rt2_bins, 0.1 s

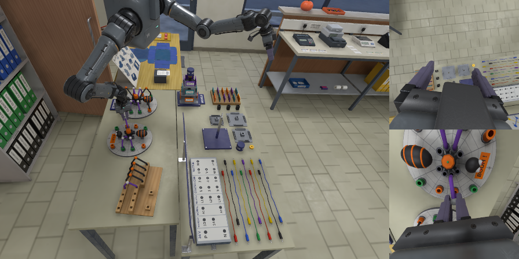R -34 -259 135, 0 0 -100, -80 -60 0, 14. L 775 92 591, 50 6 -87, 4 -100 -5, 94. Base. Camera 581 -1140 1133, -11 68 -73, 97 24 8

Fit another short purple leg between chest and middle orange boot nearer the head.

0 128 128 127 128 128 127 255 128 128 128 128 128 128 0 128 128 128
